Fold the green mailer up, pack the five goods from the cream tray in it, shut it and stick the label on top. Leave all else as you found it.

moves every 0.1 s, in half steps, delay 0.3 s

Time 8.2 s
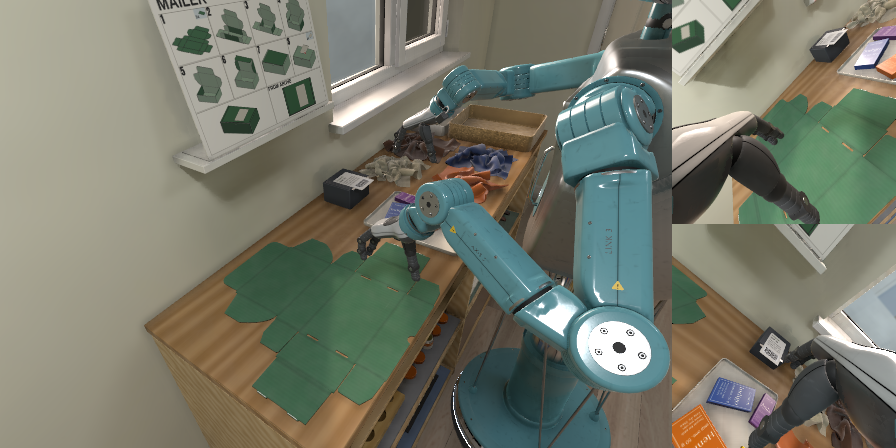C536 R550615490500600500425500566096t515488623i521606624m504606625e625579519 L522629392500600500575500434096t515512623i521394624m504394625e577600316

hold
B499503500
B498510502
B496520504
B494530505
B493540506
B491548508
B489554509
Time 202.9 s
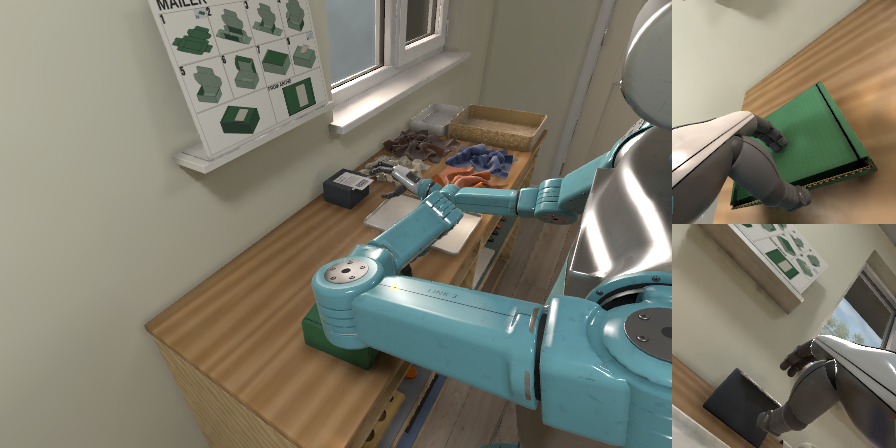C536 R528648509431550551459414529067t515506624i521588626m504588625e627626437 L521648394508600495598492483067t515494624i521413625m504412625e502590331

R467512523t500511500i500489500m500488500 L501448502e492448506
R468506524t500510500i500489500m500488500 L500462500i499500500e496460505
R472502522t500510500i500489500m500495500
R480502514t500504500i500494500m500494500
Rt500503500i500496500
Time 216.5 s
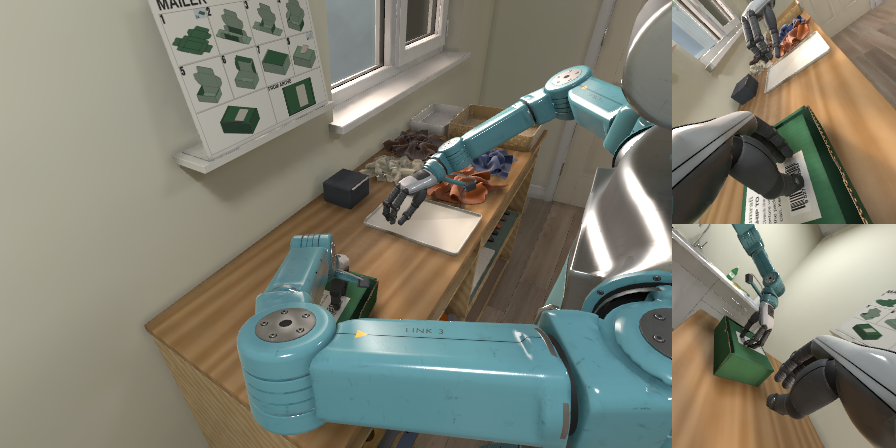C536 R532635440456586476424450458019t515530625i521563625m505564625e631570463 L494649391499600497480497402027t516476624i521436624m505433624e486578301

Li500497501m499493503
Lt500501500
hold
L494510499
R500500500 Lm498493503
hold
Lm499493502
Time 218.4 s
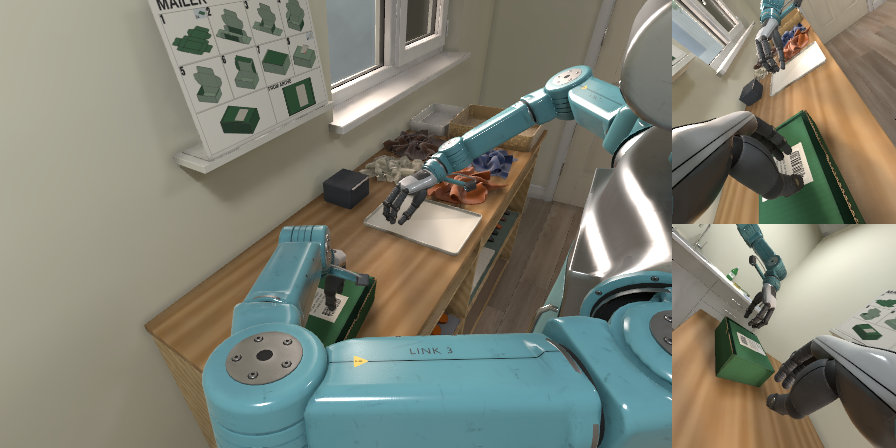C536 R532635440456586475424450458019t515530625i521563625m505564625e632570463 L493635375498600497481497402033t515477624i521430626m504428626e484570287

L502472391
L502480426
L502492467
hold
hold
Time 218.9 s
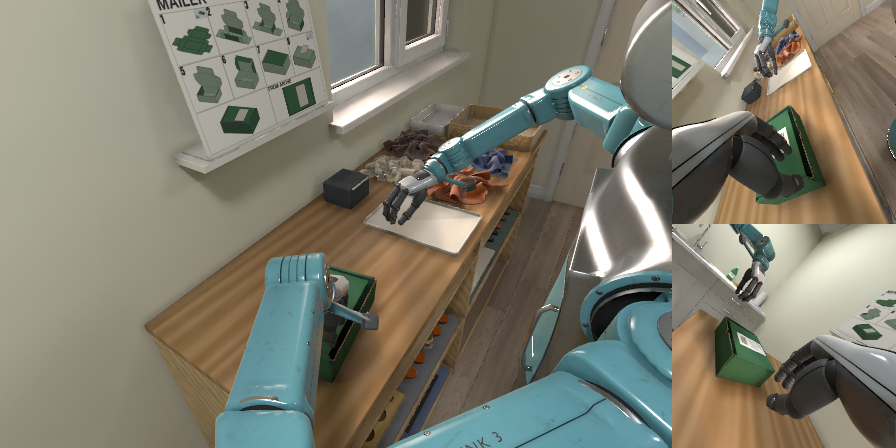C536 R532635440456586475424450458019t515530625i521563625m505564625e632570463 L494626348498600497481497402032t515477624i521430626m504430626e490567258

L500500500500500500500
L493506515
L475520549500496500500e478498549
L459532577500494500500e468498580
L453536591500494500500
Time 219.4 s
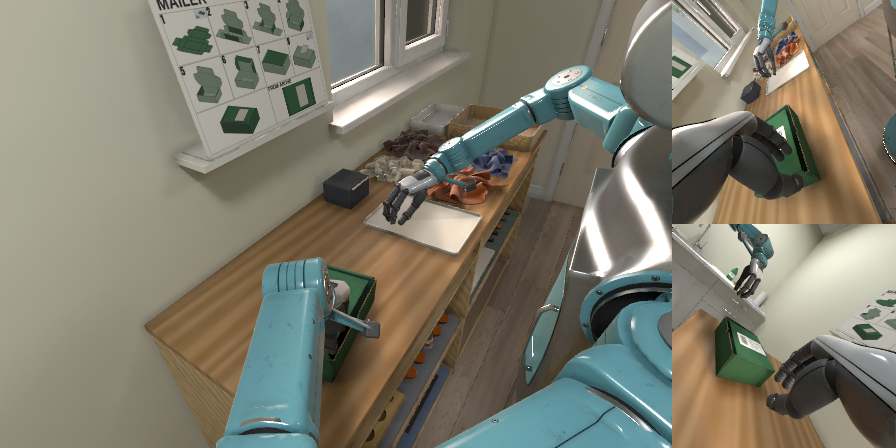C536 R532635440456586475424450458019t515530625i521563625m505564625e632570463 L494626347498600497481496402032t515477624i521430626m504430626e492567254

L453536591500494500500
L455536590501494502500
L456538584501494502500
L463540569
L467542554
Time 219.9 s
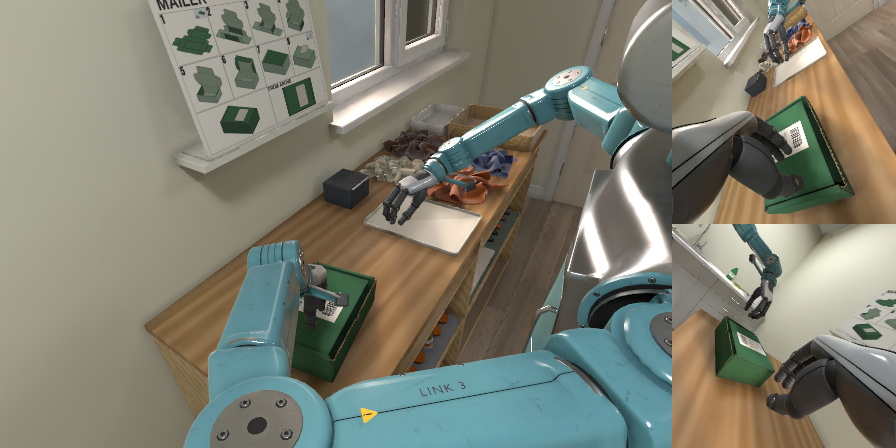C536 R532635440456586476424450458019t515530625i521563625m505564625e632571463 L483634367499600496485496401032t515477624i521430626m504430626e486569274

L471542547
L476544539
L486544522e506522530
L495536506
L499520498
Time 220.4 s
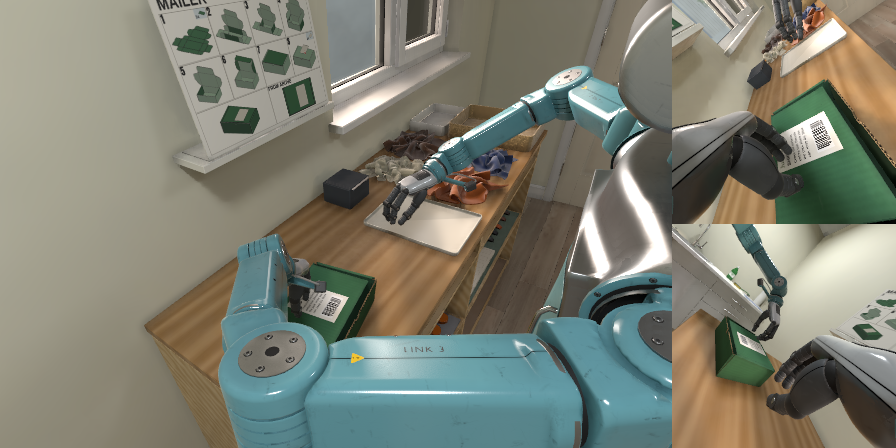C536 R532635440456586476424450458019t515530625i521563625m505564625e632571463 L474646384499600496487496401032t515477624i521430626m504430626e485578295

L499512496i500498500
L503496493m500498500
L515484487i500497500
L544484476
L558498472i499500500
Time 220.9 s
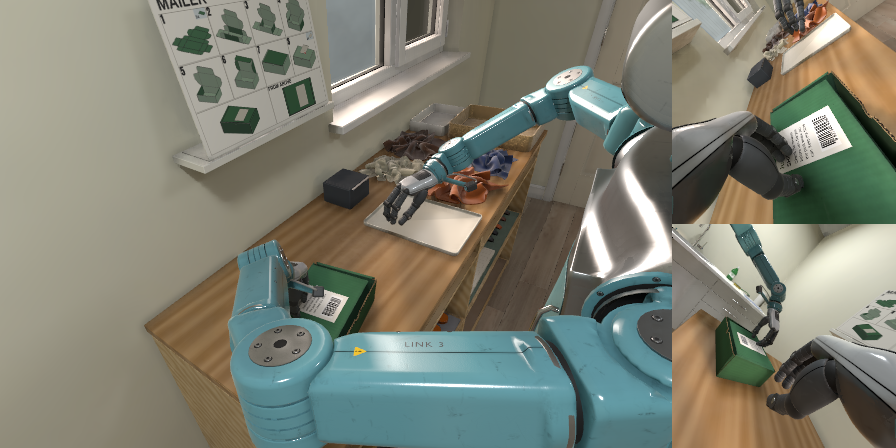C536 R533635440456586475424450458019t515530625i521563625m505564625e632571463 L474649385499600497487497401031t515477624i521431625m504431625e485580297

L538522481i500501500
L513530494e502506499
hold
L502508496
L504492495i500498501m500499501
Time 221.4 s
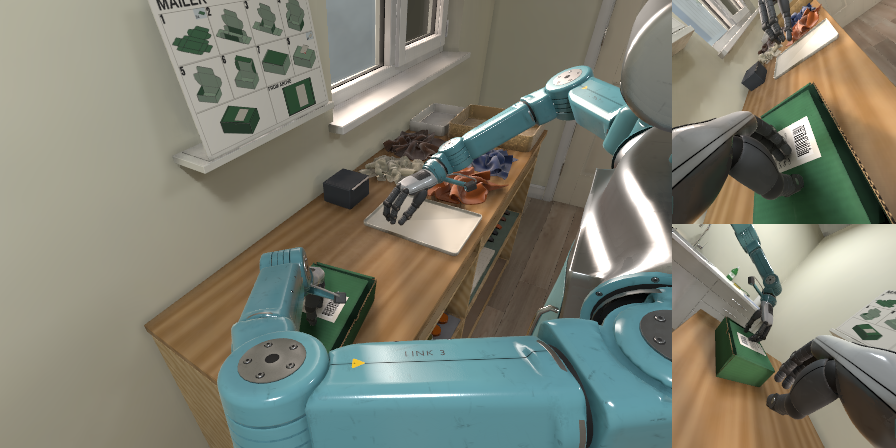C536 R533635440456586475424450458019t515530625i521563625m505564625e632571463 L482649380498600497488497401032t515477624i521431625m504430625e485577291

L518482490i500498501
L544482479
L557498473
L536520482
L511530495
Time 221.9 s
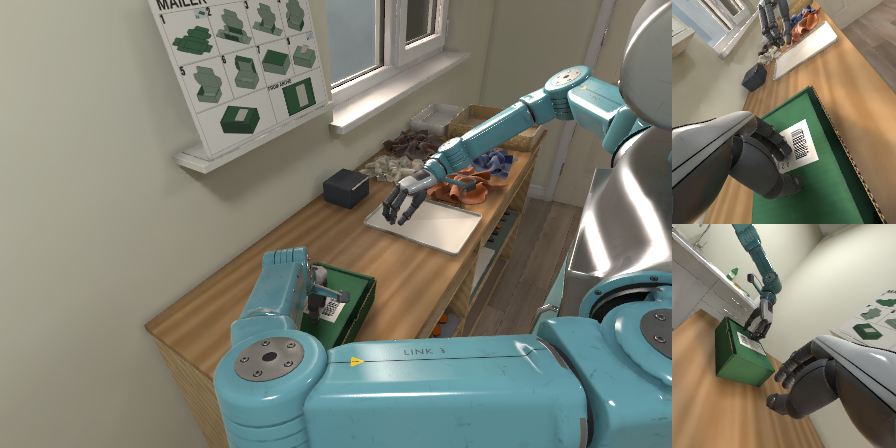C536 R532635440456586475424450458019t515530625i521563625m505564625e632571463 L487647378498600497487496401032t515477624i521430626m504430625e485575288

L500522500i500501500
Li500499500
hold
hold
R498498501t500496500i500505500m499505500 L499482496t500504500i500493501m500494501e499482498
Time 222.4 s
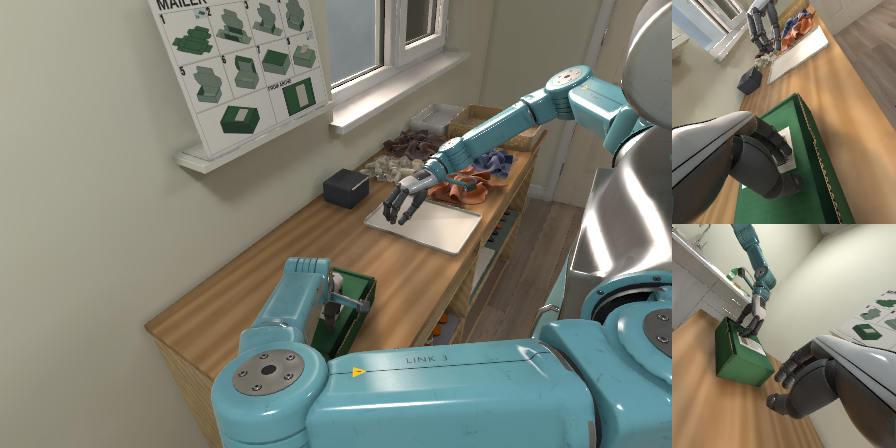C536 R533635440456586476424450458019t515530625i521563625m505564625e632570463 L491649377498600498487497401031t515477624i521432625m504431625e485576287

R498494501t500490500i500511500m499510500 L502452489t500510500i500485501m500487501e498466487
R500492500t500485500i500515500m500514500 L502420457t500515500i500483500m500483500e501454446
R502492499t500482500i500517500m500516500 L502414418t500517500i500483500m500483500e509456408
R501492497t500482500i500518500m500517500 L501424390t500518500i500484500m500484500
R499492498t500481500i500518500m500519500 L502440377t500518500i500484500m500484500
R500494500t500482499i500518500m500519500 L503450371t500517498i500489499m500484499
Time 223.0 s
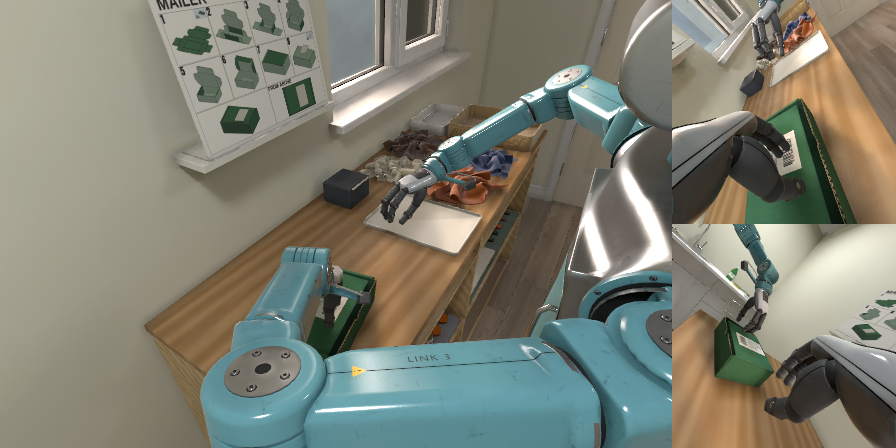C536 R532634441456586475424450458036t515521625i521573625m504572625e632570463 L492641373498600497487496401051t515485625i521419626m504420626e485570282

R500494500t500483498i500516499m500518500 L503456378i500492498
R502494499 L501474421i500495499
R500494500 L501492470m500498500
hold
hold
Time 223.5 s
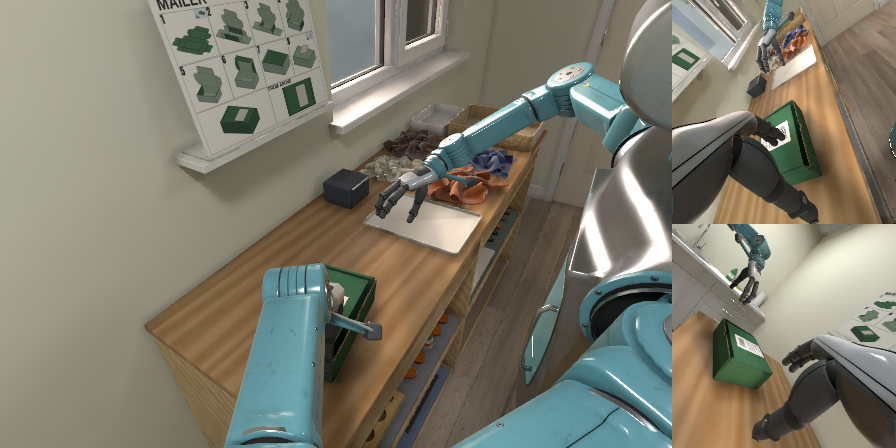C536 R532632440456586475424450458092t515494624i521601625m504601626e632569463 L492625342498600497488497401096t515510624i521398625m504395625e495566249

hold
hold
hold
hold
hold
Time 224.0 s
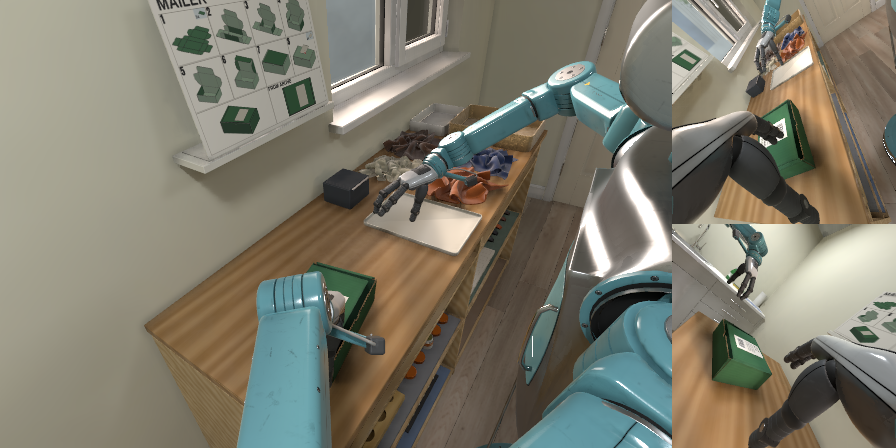C536 R532632440456586475424450458096t515488623i521606624m504606626e632568463 L493624338499600496487496401096t515512623i521394624m504393625e497567246

hold
hold
hold
hold
hold
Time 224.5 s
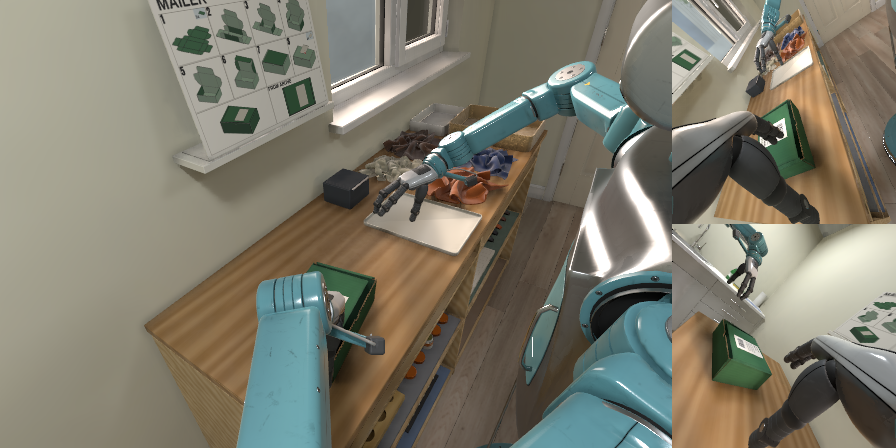C536 R532632440456586475424450458096t515488623i521606624m504606626e632568463 L493624338499600496487496401096t515512623i521394624m504393625e497567246

hold
hold
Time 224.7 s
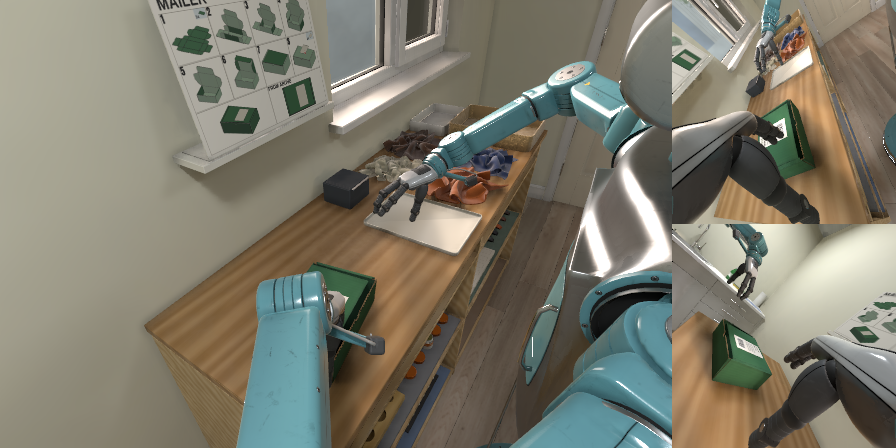C536 R532632440456586475424450458096t515488623i521606624m504606626e632568463 L493624338499600496487496401096t515512623i521394624m504393625e497567246

hold
hold
hold
hold
hold
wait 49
done
